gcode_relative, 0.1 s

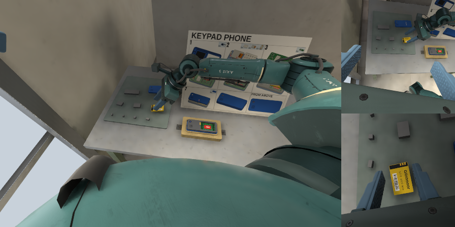R 481 -147 52, 23 52 -82, 92 -40 0, 44. L 350 115 419, 50 -54 -68, -71 -70 3, 110. Base. Head -25 52. Camera 97 -32 486, 56 -26 -79, -42 -91 0

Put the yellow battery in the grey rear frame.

T1 G91 G1 X0.0 Y0.2 Z-4.5
